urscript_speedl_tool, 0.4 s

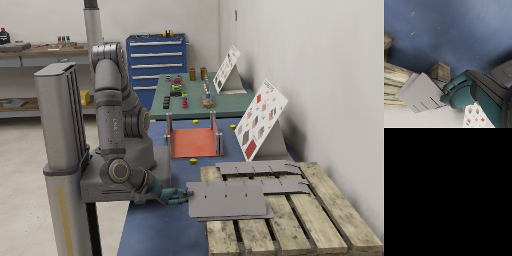R -24 522 978, 100 0 3, -2 85 53, 0, tips 13 34 104, 20 45 105, 5 45 105. Base. Camera 1444, -1 32 95, 100 3 0

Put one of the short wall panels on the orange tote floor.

speedl(in_tool([0.016, -0.063, 0.001, -0.02, 0.01, 0.96]), a=5)
rq_move(255)
set_thumb([-0.003, -0.001, 0.001])
set_index([0.000, 0.000, 0.000])
set_middle([0.001, -0.003, -0.002])
set_base([0.000, 0.000, 0.000])
